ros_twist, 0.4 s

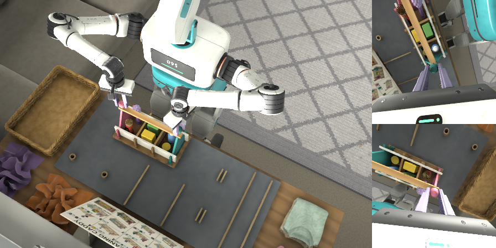R 338 -135 218, 1 0 -100, 28 -96 0, 28. L 330 137 234, 0 -1 -100, -97 23 0, 28. Base. Camera 904 443 1583, -40 -20 -89, -49 87 3

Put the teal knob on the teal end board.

right_twist: {linear: {x: 0.000, y: 0.000, z: 0.000}, angular: {x: 0.00, y: 0.00, z: 0.00}}
right_gripper: {position: 0.017}
left_twist: {linear: {x: 0.000, y: 0.001, z: -0.039}, angular: {x: 0.00, y: 0.00, z: 0.00}}
left_gripper: {position: 0.017}
cmd_vel: {linear: {x: 0.000, y: 0.000}, angular: {z: 0.000}}
